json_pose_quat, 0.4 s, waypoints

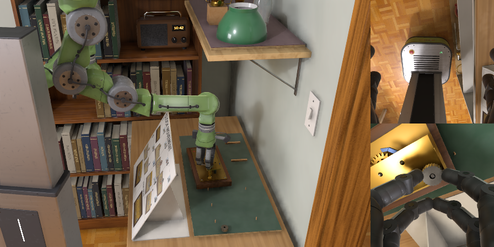R 227 -548 108, 0 0 -100, -98 18 0, 18, tips 19 -17 147, 18 18 147, -18 6 143, -18 -6 143. L 457 -43 258, 0 0 -100, 0 -100 0, 126, tips 18 74 147, 18 -74 147, -18 -74 147, -18 74 147. Base. Camera -1007 -614 983, 86 10 -50, 11 -99 0
{"right": {"position": [0.227, -0.548, 0.108], "rotation": [0.001, -0.639, 0.769, 0.001], "gripper": 0.018, "thumb": [0.019, -0.017, 0.147], "index": [0.018, 0.018, 0.147], "middle": [-0.018, 0.006, 0.143], "ring": [-0.018, -0.006, 0.143]}, "left": {"position": [0.457, -0.043, 0.258], "rotation": [0.001, -1.000, 0.000, 0.001], "gripper": 0.126, "thumb": [0.018, 0.074, 0.147], "index": [0.018, -0.074, 0.147], "middle": [-0.018, -0.074, 0.147], "ring": [-0.018, 0.074, 0.147]}, "base": [0.000, 0.000, 0.000]}

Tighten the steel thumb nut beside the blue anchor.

{"right": {"position": [0.239, -0.559, 0.108], "rotation": [0.001, -0.209, 0.978, 0.002], "gripper": 0.003, "thumb": [0.018, -0.005, 0.142], "index": [0.018, 0.000, 0.140], "middle": [-0.018, 0.002, 0.141], "ring": [-0.018, -0.002, 0.141]}, "left": {"position": [0.457, -0.044, 0.258], "rotation": [0.000, -1.000, 0.000, 0.000]}}
